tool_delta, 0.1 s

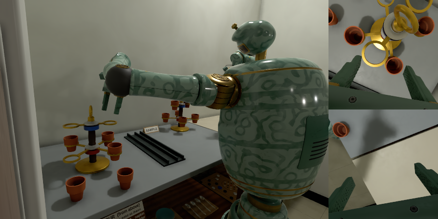R 466 91 1202, 0 100 1, -50 -1 87, 110. L -231 167 782, -18 97 -18, -79 -3 62, 78. Base. Camera 408, 1 20 98, 100 -4 0

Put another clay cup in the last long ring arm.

R500500500500500500500 L506444484500487509500 B500500500
